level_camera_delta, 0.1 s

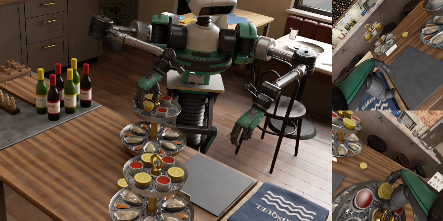R -3 795 1554, 0 100 -1, -80 0 -61, 44, tips 15 15 124, 24 74 125, 6 74 125, -10 43 56, -22 42 51. L 373 841 1409, 1 100 1, 76 -1 65, 50, tips 15 -14 125, 24 -79 125, 6 -79 125, -10 -40 66, -21 -39 60. Base. Camera 1061, 4 46 88, 100 -9 0

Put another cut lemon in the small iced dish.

R499509500500500500485t500509499i500496499m501495499r500500500l501499500 L500500500500500500501t500500499i500501500m500500500r500501499l500500500 B500500500
